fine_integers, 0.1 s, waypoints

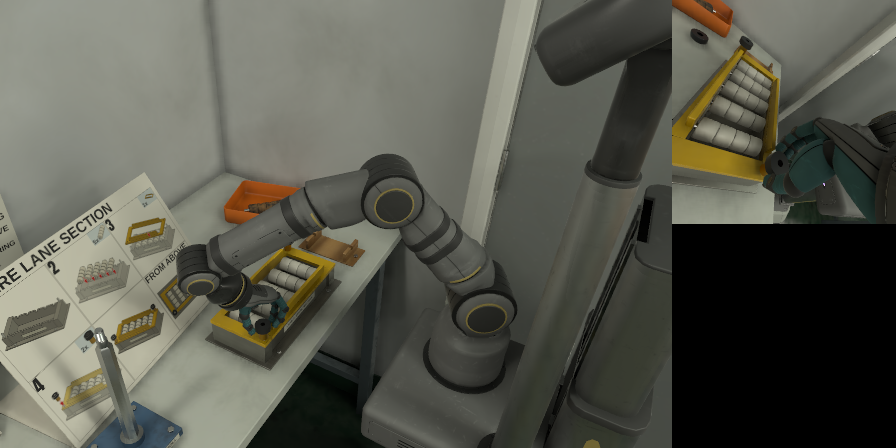R 401 150 853, 0 0 -100, -43 -90 0, 31, tips 12 17 105, 20 61 105, 4 61 105. Base. Camera -45 705 1582, 39 -72 -58, -87 -49 3
40059,14982,85342,30611,-7006,-56,3131,1219,1702,10454,1953,6114,10549,438,6072,10528,0,0,0

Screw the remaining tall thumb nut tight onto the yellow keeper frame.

39979,14997,85424,31304,2240,-51,3445,1280,1500,10455,1952,6296,10549,486,6264,10526,71,-11,2
